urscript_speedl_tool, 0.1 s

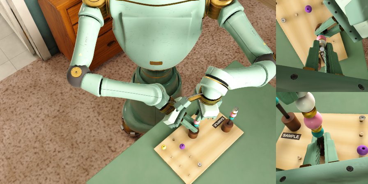R 172 945 436, 74 52 -42, -49 0 -87, 10. L 173 843 435, -10 100 -1, -10 0 100, 12. Camera 1020, -4 84 54, 100 5 0

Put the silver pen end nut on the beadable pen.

speedl(in_tool([0.000, 0.000, 0.000, 0.00, 0.00, 0.00]), a=5) # right
rq_move(255) # right
speedl(in_tool([0.000, 0.000, 0.000, 0.00, 0.00, 0.00]), a=5) # left
rq_move(255) # left
